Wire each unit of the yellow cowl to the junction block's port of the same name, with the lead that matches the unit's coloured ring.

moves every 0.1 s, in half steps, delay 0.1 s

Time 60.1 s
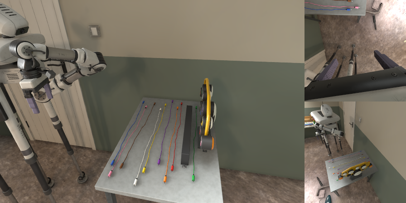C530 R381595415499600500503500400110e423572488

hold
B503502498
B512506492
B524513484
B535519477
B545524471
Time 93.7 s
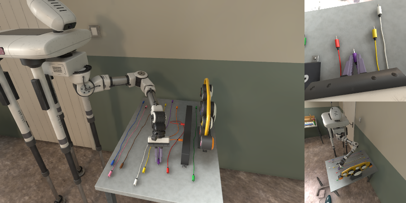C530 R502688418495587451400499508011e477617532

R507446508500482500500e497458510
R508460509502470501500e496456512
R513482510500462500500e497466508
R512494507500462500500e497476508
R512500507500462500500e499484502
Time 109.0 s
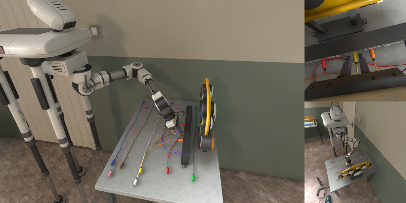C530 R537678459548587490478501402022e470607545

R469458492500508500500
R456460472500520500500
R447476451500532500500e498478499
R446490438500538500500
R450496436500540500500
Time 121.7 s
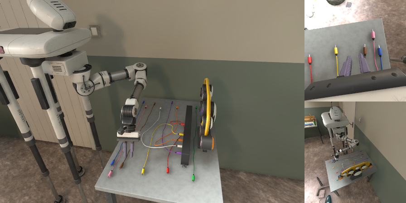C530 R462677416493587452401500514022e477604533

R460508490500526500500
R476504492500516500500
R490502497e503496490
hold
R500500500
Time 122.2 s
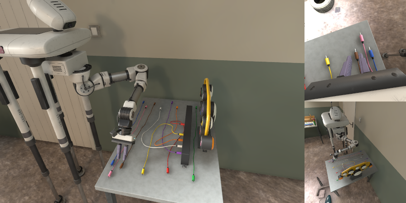C530 R454678415485587453405500531022e479605529

R500500500
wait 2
R498516496
R496534492500498503500
R496540492500496503500
R498538496500496500495
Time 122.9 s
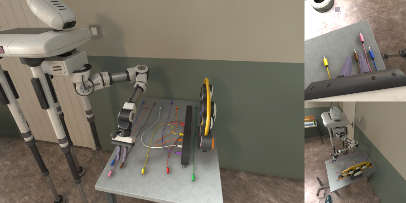C530 R454681414485587453405500530022e480607527

R498532499
R498528499500500500500
R500516500e502502494
Re501496498
R500504500500500500483
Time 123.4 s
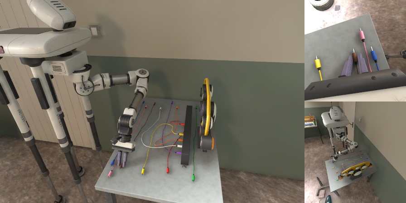C530 R453688413485587453404499529017e480612526

hold
R503506500
hold
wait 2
R505480504501498498500
R512454511501494498500
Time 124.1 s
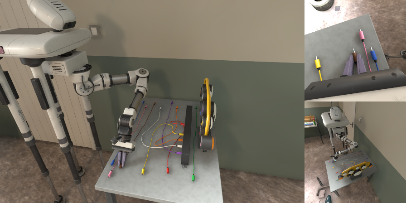C530 R453688413485587453404499529011e480611527

R530440527500484500500
R549446541500472500500e472458559
R563462549500466500500e466466559
R566476549500464500500e466476557
R566484549500462500500
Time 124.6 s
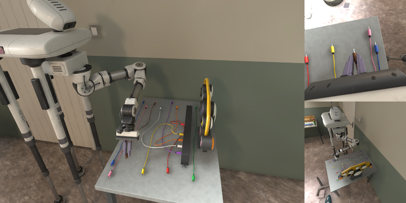C530 R463676421494587451401500511011e475603537

R566484549500462500500
R566484549500462500500
R566486549500462500500e469486539
R563488549500462500500e471486533
R562490551500464500500e473490527
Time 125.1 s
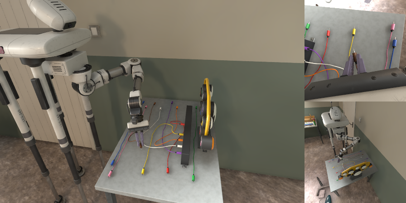C530 R480672433511587452403499476011e466600550

R562492551500464500500
R559494551500462500500
R558496550500462500500
R555498550500462500500e481498519
R555502550500462500500e485496514
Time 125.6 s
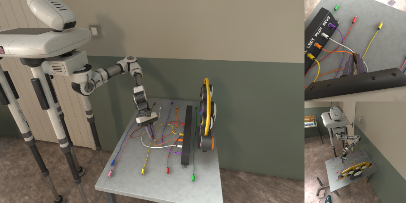C530 R498670448528587459418499443011e458599558

R554504552500462500500
R551506552502464501500
R549506551500464500500
R546506552501462498500
R548508553501462498500e496504502
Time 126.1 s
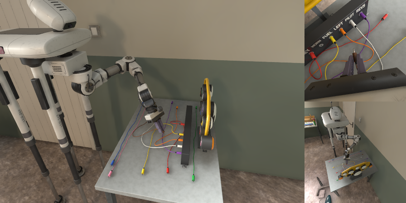C530 R510671460539587470439499421011e456600560

R548508553500462500500
R549510551500462500500
R554514545500466500500
R559522534500472500500
R557526517500482500500e524514481
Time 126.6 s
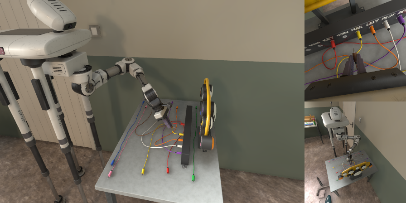C530 R525674474547587486472500404011e456604560

R546526505
R527516497500498500500
hold
R503498500
hold
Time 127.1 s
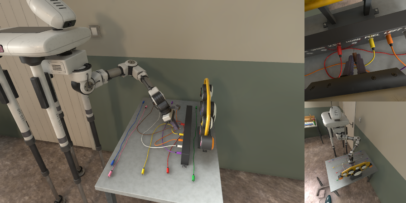C530 R533679475548587489478500403011e460606557

R501500498
hold
hold
hold
R505498494501500498500
R512498487503498500500
